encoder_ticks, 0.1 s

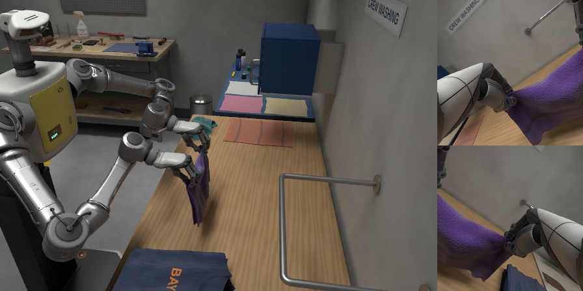R joints 46 39 -62 126 -5 -91 79, 629 -90 1055, 46 0 -89, 89 1 46, 0, tips 17 42 134, 29 55 136, 6 57 136, -12 51 129. L joints 53 48 -72 128 -1 -89 90, 628 117 1055, 45 1 -89, -89 -1 -45, 0, tips 17 -42 134, 20 -60 137, 6 -57 135, -12 -51 129. Torso joints 794. Base. Camera 843 -1001 1749, -12 85 -51, 99 14 1
2566,2489,1340,3477,1996,1016,2942,0,17,42,134,29,55,136,6,57,136,-12,51,129,2649,2596,1229,3505,2040,1040,3072,0,17,-42,134,20,-60,137,6,-57,135,-12,-51,129,794,0,0,2048

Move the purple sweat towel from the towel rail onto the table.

2571,2490,1344,3481,2003,1011,2940,0,20,69,122,21,39,129,6,48,131,-12,51,129,2654,2599,1232,3513,2047,1035,3071,0,20,-69,122,21,-39,128,6,-50,131,-12,-50,129,768,0,0,2048
